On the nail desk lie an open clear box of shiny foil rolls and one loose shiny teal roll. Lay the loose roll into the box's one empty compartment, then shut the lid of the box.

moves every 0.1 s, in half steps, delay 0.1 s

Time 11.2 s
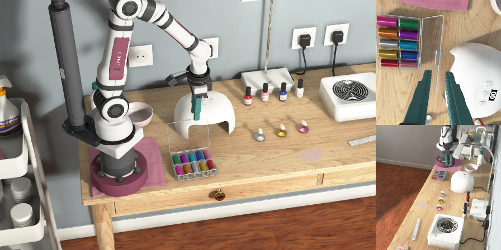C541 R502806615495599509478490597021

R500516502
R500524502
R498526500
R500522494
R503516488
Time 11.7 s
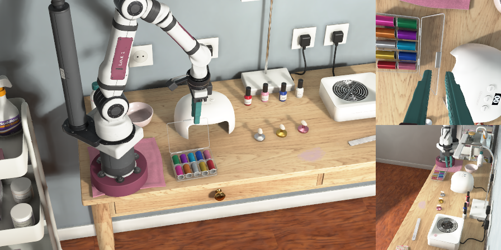C541 R502811615494599509478490597021

R505508482502500500500
R506500472504500500500
R509496459510500501500
R512498447514500503500
R514504441520500505500
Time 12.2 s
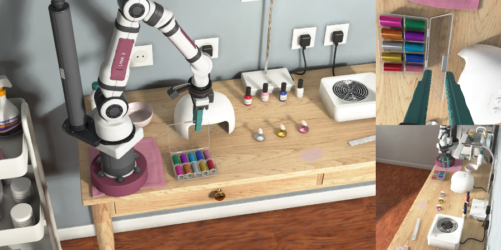C541 R504812607494599515478484596021

R514510439523500506500
R514522441524500506500
R512534445524500506500
R511540453524500506500
R509544461523500506500
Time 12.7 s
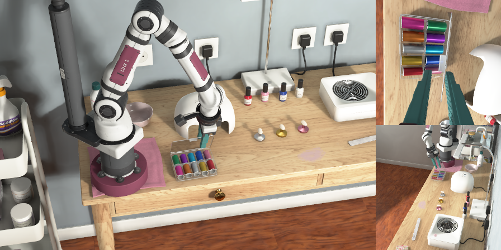C541 R507817592488592538480461590021

R508542469516500505500
R506536476508500501500
R505528480502500500500
R503524484500500500500
R503518486
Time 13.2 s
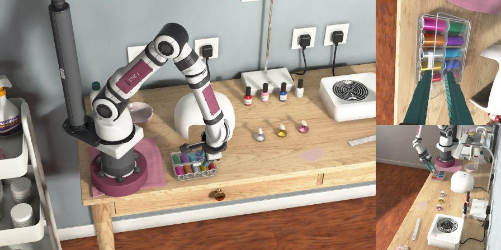C541 R509827585486587548481450584021

R503516488
R501514488
R501514492
R502514494
R502514498
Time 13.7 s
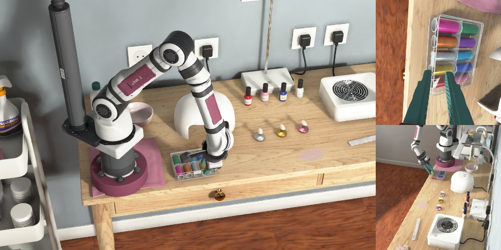C541 R509831583486587548481450585021

R500514500
R500514500
R500510500
hold
R500502500
